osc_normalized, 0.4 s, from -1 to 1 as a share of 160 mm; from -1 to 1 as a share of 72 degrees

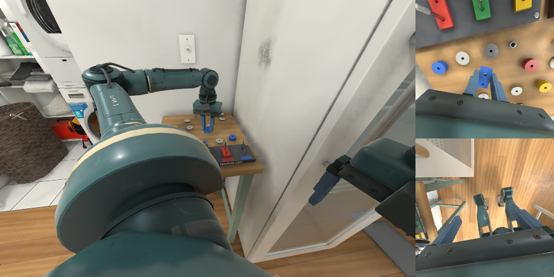R 283 56 167, 0 0 -100, 0 -100 0, 110. L 290 551 53, 0 0 -100, -74 67 0, 25. Base. Head 65 36. Camera 67 79 379, 34 73 -59, 90 -43 0

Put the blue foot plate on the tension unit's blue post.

[0.000, 0.000, 0.000, 0.000, 0.000, 0.000, -1.00, 0.077, -0.145, 0.088, -0.003, 0.000, 0.522, 0.68, 0.000, 0.000, 0.000, 0.000, 0.000]
